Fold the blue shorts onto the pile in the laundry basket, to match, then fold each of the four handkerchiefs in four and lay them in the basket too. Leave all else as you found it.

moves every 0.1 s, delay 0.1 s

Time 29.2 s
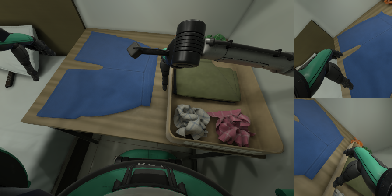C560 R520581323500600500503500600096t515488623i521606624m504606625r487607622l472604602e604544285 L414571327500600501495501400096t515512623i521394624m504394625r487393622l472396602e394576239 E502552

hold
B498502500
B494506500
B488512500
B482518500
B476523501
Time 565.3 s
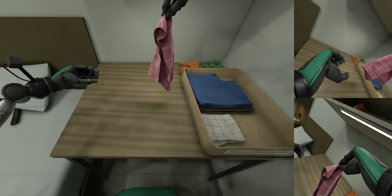C547 R515516347464586536451450572000t514539625i522548625m506549626r487547622l473549610e601545286 L453566344595525516516504401036t515479624i521428625m504428625r487427622l473425609e393578232 E500539

R492499501501499500500
hold
hold
hold
hold
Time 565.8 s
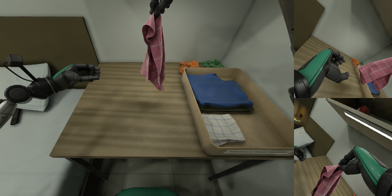C547 R509515348465586536450450571000t514539625i522548625m506549626r487547622l473549610e598543289 L455564344596521521521500402036t515479624i521428625m504428625r487427622l473425609e392577231 E500539

hold
E500493
E500480
E500470
E500473
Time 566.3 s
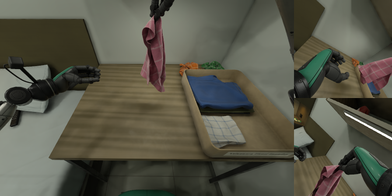C546 R509516348464586536450450571000t514539625i522548625m506549626r487547622l473549610e598543289 L455565344596521521521500402036t515479624i521428625m504428625r487427622l473425609e392577230 E500538

hold
hold
hold
hold
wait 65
R499498502500504501500 L505500501500497499500
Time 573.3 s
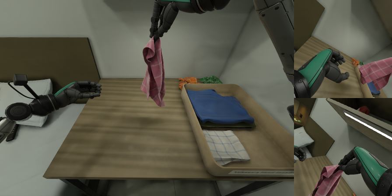C540 R509518346464586536450450571000t514539625i522548625m506549626r487547622l473549610e598545287 L455567343596521521521500402036t515479624i521428625m504428625r487427622l473425609e392579229 E500532

R498497504500508502500 L510499501501494498500e496494498
R497497505500509502500 L512499501501493498500e497495498
R496497504501509502500 L512499500501493498500t500499500e500500499
R496497505501510502500 L513500500502493498500e507510499
R496498505500510501500 L513499501502492498500e515518499
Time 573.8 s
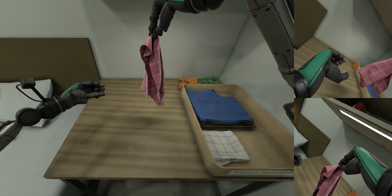C540 R508517349466585540460449576000t514539625i522548625m506548626r487547622l473549610e596544289 L459567344594518530530501405036t515479624i521428625m504428625r487427622l473425609e391578229 E500532

R496497505500510501500 L513498502502492497500e523525499
R497497505500510502500 L512498501501492497500
R497497505500510502500 L512499501501493498500
R496497505501509502500 L512499501501493498500
R496497506501509501500 L513499502501493498500
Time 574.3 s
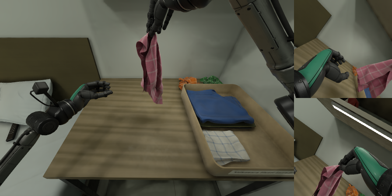C540 R506515352472584545477448582000t514539625i522548625m506548626r487547622l473549610e591542292 L466566345590513542543502410036t515478624i521428625m504428625r487427622l473425609e403591228 E500532

R497497505500510501500 L512499501501492498500
R497497505500510502500 L512499501502492498500
R496497505501509502500 L512499501502492498500
R496498505501509502500 L513499501501493497500
R496498505500510502500 L513499501501493497500l500501500
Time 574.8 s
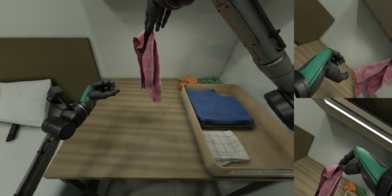C540 R505514355477583550493447584000t514539625i522548625m506548626r487547622l473549610e585539294 L472565346583508555555502416036t515478624i521428625m504428625r487427622l473425609e423603227 E500532

R496497506500510501500 L513500502501493498500i500501500m500501500e535509497
R496497505500510501500 L513499502501492498500e533506497
R496497505500510502500 L512499502501492498500e532505496
R497497505501510502500 L513499501501493497500e533503496
R497497506501509501500 L513499501501493497500e533502495
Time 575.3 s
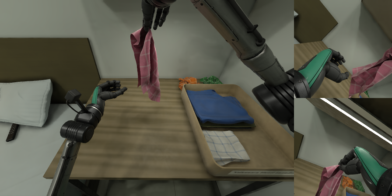C540 R503513358484583554510447584000t515539625i522548625m506548626r487547622l473549610e578536297 L478565347575503566566501424035t515478624i521429625m504428625r487427622l473426609e442607225 E500532

R496497505500508501500 L512499501502493498500e532500495
R497498503500506501500 L508499501e520500497
L503499500e508500499
Le501500500
hold
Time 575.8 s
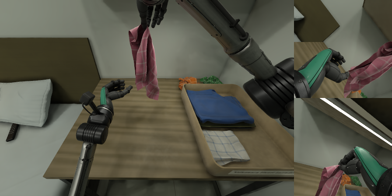C540 R502512360489582556521447582000t515539625i522548625m506548626r487547622l473549610e573533298 L483564348570500572572501430035t515478624i521429625m504428625r487427622l473426609e454607223 E500532

hold
hold
hold
hold
hold
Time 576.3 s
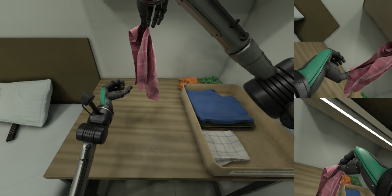C540 R502512360489582556520447582000t515539625i522548625m506548626r487547622l473549610e573533298 L483564348570500572572500430035t515478624i521429625m504428625r487427622l473426609e454607223 E500532

L500500500500499500500
hold
hold
hold
hold
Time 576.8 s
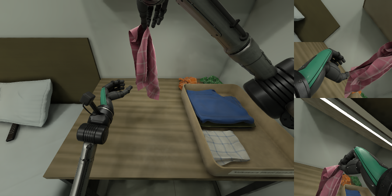C540 R502512360489582556520447582000t515539625i522548625m506548626r487547622l473549610e573533298 L483564348569500572572500431035t515478624i521429625m504428625r487427622l473426609e455607223 E500532

hold
hold
hold
hold
L505497502e497500505
L509495505e498500510
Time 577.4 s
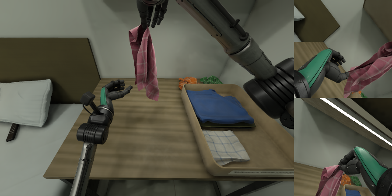C540 R502512360489582556520447582000t515539625i522548625m506548626r487547622l473549610e573533298 L483565348569500572572500431035t515478624i521429625m504428625r487427622l473426609e455607223 E500532

L511494506e501500512
L511495506e503500511
L510497508e502499511
L510499509e501499512
L510499509e501499512
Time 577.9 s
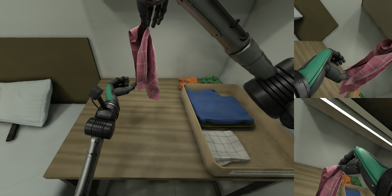C540 R502512360489582556520447582000t515539625i522548625m506548626r487547622l473549610e573533298 L488562352569500572572500431035t515478624i521429625m504428625r487427622l473426609e455607229 E500532

L510500510e501499512
L510499510e501498512
L509500509e501499511
L505500505
hold
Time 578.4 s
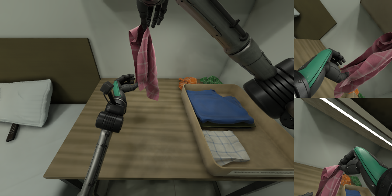C540 R502512360489582556520447582000t515539625i522548625m506548626r487547622l473549610e573533298 L493562357569500572572500431035t515478624i521429625m504428625r487427622l473426609e456607235 E500532

L500499500
hold
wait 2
L500499500t500496500i500504500m500504500r500504500l500504500
L501498499t500493499i500503500m500501500r500506500l500505500e493500503
Lt500498500i500501500m500501500r500502500l500501500e490500504
